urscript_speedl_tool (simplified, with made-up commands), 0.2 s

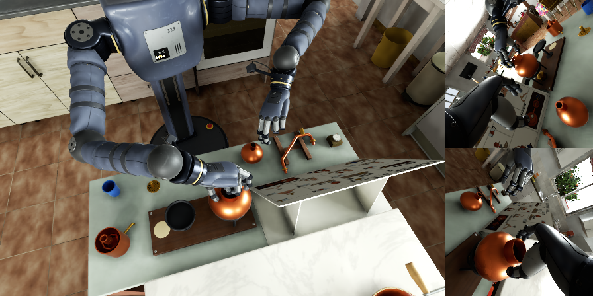R 8 623 237, 23 94 -25, 92 -12 38, 68, tips 14 5 125, 24 88 125, 7 88 125, -10 40 61, -22 40 55. L 131 635 426, 12 93 -35, 47 26 84, 54, tips 15 -12 124, 24 -81 125, 6 -81 125, -10 -40 66, -21 -39 60. Camera 834, -2 86 51, 100 2 0

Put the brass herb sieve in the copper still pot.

right: speedl(in_tool([0.000, 0.000, 0.000, 0.00, 0.00, 0.00]), a=5)
right: rq_move(73)
right: set_thumb([0.000, 0.000, 0.000])
right: set_index([0.000, 0.000, 0.000])
right: set_middle([0.000, 0.000, 0.000])
right: set_ring([0.000, -0.001, 0.006])
right: set_little([-0.001, -0.004, 0.005])
left: speedl(in_tool([0.000, 0.000, 0.000, 0.00, 0.00, 0.00]), a=5)
left: rq_move(112)
left: set_thumb([0.000, 0.000, 0.000])
left: set_index([0.000, 0.000, 0.000])
left: set_middle([0.000, 0.000, 0.000])
left: set_ring([0.000, 0.000, 0.000])
left: set_little([0.000, 0.000, 0.000])
